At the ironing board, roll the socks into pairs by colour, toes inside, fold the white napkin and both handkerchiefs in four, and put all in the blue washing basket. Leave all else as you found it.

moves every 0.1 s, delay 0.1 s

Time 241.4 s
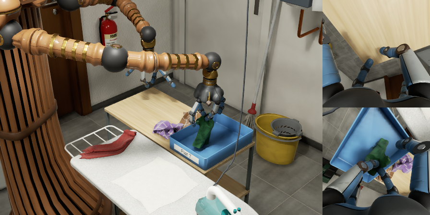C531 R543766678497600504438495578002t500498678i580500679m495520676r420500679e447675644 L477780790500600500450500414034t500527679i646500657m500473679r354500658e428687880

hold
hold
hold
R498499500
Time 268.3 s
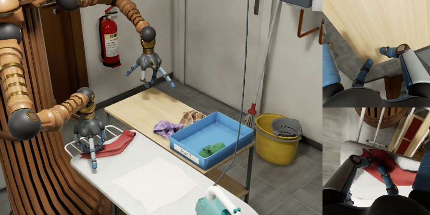C531 R411799667499600503598500522012t500485679i646500657m500516680r354500657e374702572 L477780790500600500450500414034t500527679i646500657m500473679r354500658e428687880

Rt500506499m500494499
Rt500506499m500494499
Rt500505500m500494499
Rt500505500m500493501
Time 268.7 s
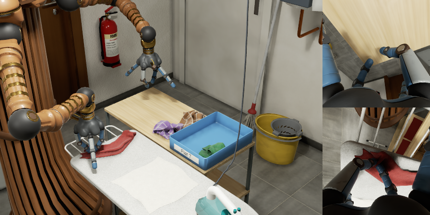C531 R411799667499600503598500522002t500491679i646500657m500512680r354500657e374702572 L477780790500600500450500414034t500527679i646500657m500473679r354500658e428687880

Rt500507500m500496499
Rt500508496i499500501m500489494r501500501
Rt500519488i496500504m500473484r506500505
Rt500527481i493500506m500460474r508500506
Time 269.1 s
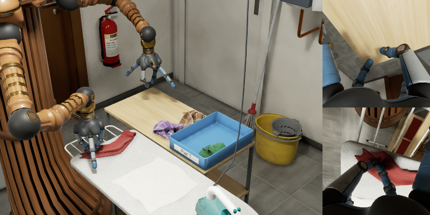C531 R411799667499600503598500522000t500492681i645500658m500511682r355500658e374702572 L476780790500600500450500414034t500527679i646500657m500473679r354500658e428687880

Rt500529480i492500506m500457471r508500506
Ri492500506r508500506
Ri492500506r508500506
Ri492500505m499459470r508500505
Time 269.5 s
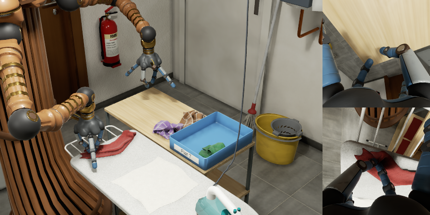C531 R411799667499600503598500522000t500492681i636500665m501509682r364500665e374702572 L477780790500600500450500414034t500527679i646500657m500473679r354500658e428687880

Ri492500505r508500505
Ri492500505m499459469r508500505
Ri492500505r508500505
Ri491500505r509500505
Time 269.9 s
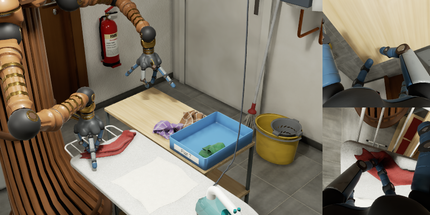C531 R411799668499600503598500522000t500492680i627500671m500509683r374500672e374702572 L477780790500600500450500414034t500527679i646500657m500473679r354500658e428687880

Ri491500504r509500504
Ri493500503r507500503
hold
hold
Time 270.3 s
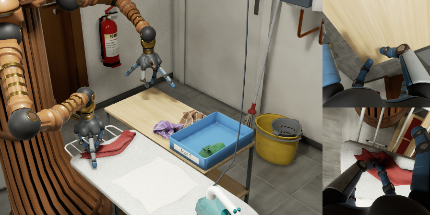C531 R411799668500600503598500522000t500493680i617500676m500510683r384500676e374702572 L477780790500600500450500414034t500527679i646500657m500473679r354500658e428687880

hold
Ri499500501
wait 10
R499500498
R499498497500501500500
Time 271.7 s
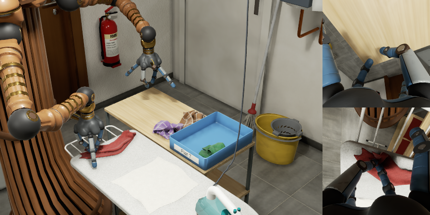C531 R411799668500600503598500522000t500494680i616500677m499510683r384500677e374702572 L477780790500600500450500414034t500527679i646500657m500473679r354500658e428688880

R499496496
R500495494500502500500
R500496493500503500500
R499498492500504500500e496495497
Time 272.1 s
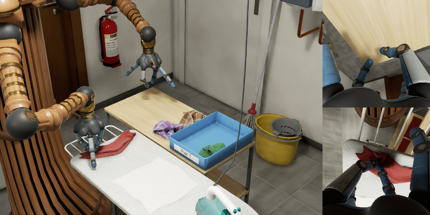C531 R411797665500600503598500519000t500494680i616500677m499511683r384500677e372700570 L477780790500600500450500414034t500527679i646500657m500473679r354500658e428687880

R499500490500505500500
R499501489500505500500
R499501491500504500500
R499501495
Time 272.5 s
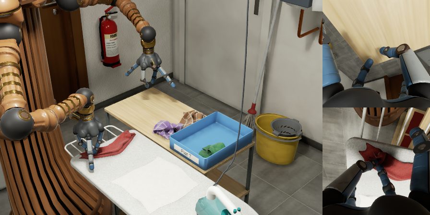C531 R411797661500600503599500512000t500494680i615500677m499511683r384500677e368699569 L477780790500600500450500414034t500527679i646500657m500473679r354500658e428688880

hold
R499500499
hold
hold
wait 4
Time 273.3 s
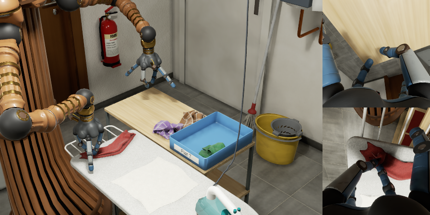C531 R411797661500600503599500512000t500494680i616500677m499511683r384500677e368699568 L477780790500600500450500414034t500527679i646500657m500473679r354500658e428688880

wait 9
Rt500523484i503500498m501461472r497500499
R498500499t500506493i515500492m501483487r487500493
Rt500490498i522500487m501508497r476500485
R497500500t500487498i522500486m500515497
R497500500500499500500t500480501i518500487m500516497r485500490
R498500499t500486502m500512499r492500495
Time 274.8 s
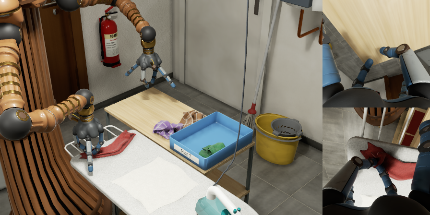C531 R411798661500600503599500512014t500484677i638500664m500518679r363500664e367699568 L477780790500600500450500414034t500527679i646500657m500473679r354500658e428688880

R498500499t500494502m500504500r495500496
Rt500500501r496500497
R498500499
R498500499500499500500r495500496
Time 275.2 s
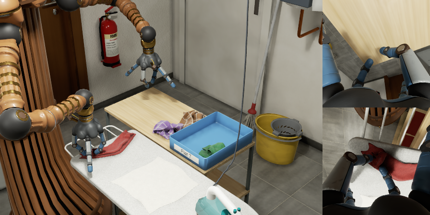C531 R410798661500600503599500513031t500475679i646500658m500525679r357500661e367698568 L477780790500600500450500414034t500527679i646500657m500473679r354500658e428688880

Rr498500498
R499500500500500500500
Rr499500499
Rr497500497
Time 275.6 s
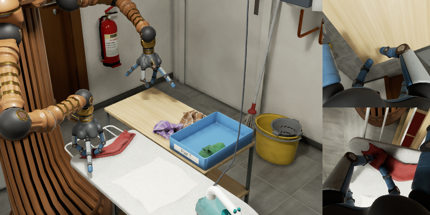C531 R410798661499600503599500513031t500475679i646500658m500525679r356500660e367698568 L477780790500600500450500414034t500527679i646500657m500473679r354500658e428688880

R499499500
R498496500
R498492500500499500500
R497489500500498500500
R496487500500497500500
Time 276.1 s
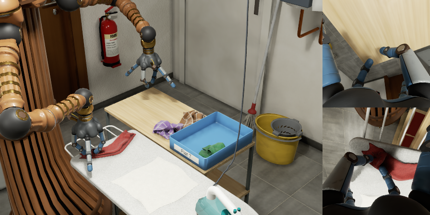C531 R410795661499600503599500514031t500475679i646500658m500525679r356500660e368697568 L477780790500600500450500414034t500527679i646500657m500473679r354500658e428688880

R493490502500496500500
R490495505500496500500
R490498506500496500500
R492499504500497500500
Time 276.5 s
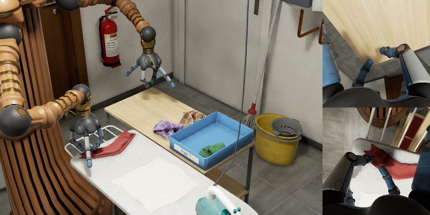C531 R407792662499600503598500520031t500475679i646500658m500525679r356500660e368695567 L477780790500600500450500414034t500527679i646500657m500473679r354500658e428688880

R495499502
hold
hold
hold
R499502501t500495500m500505500
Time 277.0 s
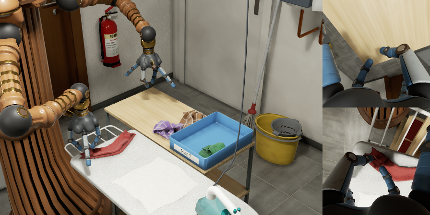C531 R406792663499600503598500522031t500475679i646500658m500525679r356500660e369695567 L477780790500600500450500414034t500527679i646500657m500473679r354500658e428688880

R500505501t500494500m500506500
R500509501m500505500
R500512500
R500513500
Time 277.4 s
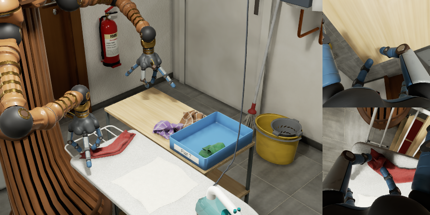C531 R406796664499600503598500522042t500469679i646500658m500530679r356500660e369698568 L477780790500600500450500414034t500527679i646500657m500473679r354500658e428688880

R499513500
R499510499
R499506499
R499503500
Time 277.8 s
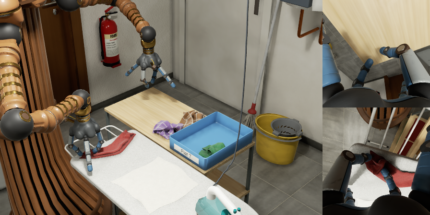C531 R406800664499600503598500522041t500469679i646500658m500530678r356500660e369700569 L477780790500600500450500414034t500527679i646500657m500473679r354500658e428687880

Re503498500
hold
Rm500502502
Rt500503500m500500502r498500498
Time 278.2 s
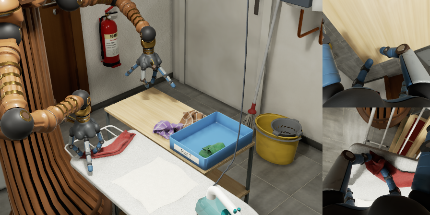C531 R407800664500600503598500522040t500469679i646500658m500529678r356500660e369699569 L477780790500600500450500414034t500527679i646500657m500473679r354500658e428687879

R499501499t500506500m500498501
R500502500m500497501
R500502500t500506500m500496501
R500502500t500506500m500497501
